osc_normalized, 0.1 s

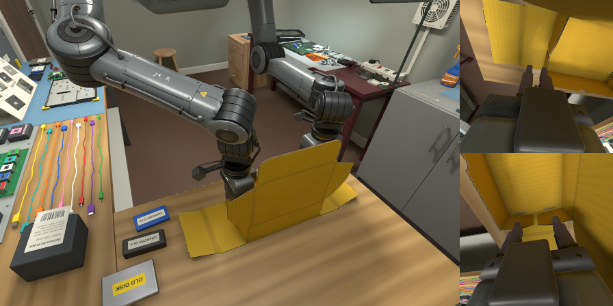R 512 -117 930, 1 1 -100, 99 -15 0, 64. L 528 138 947, -6 3 -100, -16 -99 -2, 18. Base. Camera 847 -343 1437, -66 40 -64, 53 85 0

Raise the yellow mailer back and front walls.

[0.000, 0.000, 0.000, 0.000, 0.000, 0.000, -0.36, 0.029, 0.055, 0.009, 0.002, -0.121, 0.008, 0.71, 0.000, 0.000, 0.000]
